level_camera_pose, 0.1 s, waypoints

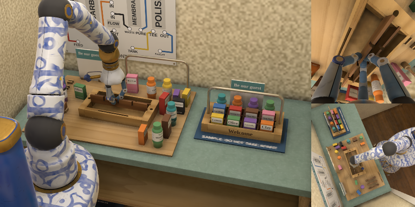R -190 1021 1454, 1 100 3, 31 -3 95, 1, tips 0 -12 146, 4 4 146, -6 4 144. Base. Camera 1091, -2 58 81, 100 3 0
R452755614501600503531497595001t500500500i500500500m500500500 B500500500

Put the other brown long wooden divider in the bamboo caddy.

R452760614500600503531497595020t500522487i475484478m524486481
